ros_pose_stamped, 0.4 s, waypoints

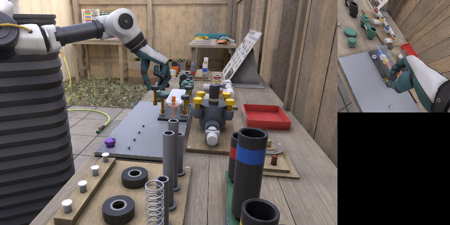R 417 -371 119, 0 -1 -100, 100 -2 0, 18, tips 15 28 124, 24 61 125, 6 63 125, -10 43 56, -22 42 51. Base. Camera 127 -1180 326, 36 87 -33, 92 -39 0
pose: {position: {x: 0.4173, y: -0.3709, z: 0.1187}, orientation: {x: 0.716, y: 0.699, z: -0.003, w: 0.002}}
gripper: {position: 0.0184}
thumb: {thumb_x: 0.0151, thumb_y: 0.0285, thumb_z: 0.1242}
index: {index_x: 0.0242, index_y: 0.0612, index_z: 0.1254}
middle: {middle_x: 0.0063, middle_y: 0.0625, middle_z: 0.1254}
ring: {ring_x: -0.0098, ring_y: 0.0432, ring_z: 0.0557}
little: {little_x: -0.0220, little_y: 0.0420, little_z: 0.0509}
base: {forward: 0.0000, left: 0.0000, turn_left: 0.000}

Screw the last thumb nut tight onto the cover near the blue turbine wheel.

pose: {position: {x: 0.4713, y: -0.3187, z: 0.1198}, orientation: {x: 0.495, y: 0.869, z: 0.000, w: -0.002}}
gripper: {position: 0.0036}
thumb: {thumb_x: 0.0153, thumb_y: 0.0423, thumb_z: 0.1203}
index: {index_x: 0.0229, index_y: 0.0567, index_z: 0.1238}
middle: {middle_x: 0.0058, middle_y: 0.0549, middle_z: 0.1223}
ring: {ring_x: -0.0103, ring_y: 0.0428, ring_z: 0.0559}
little: {little_x: -0.0215, little_y: 0.0414, little_z: 0.0512}
base: {forward: -0.0001, left: 0.0000, turn_left: 0.000}
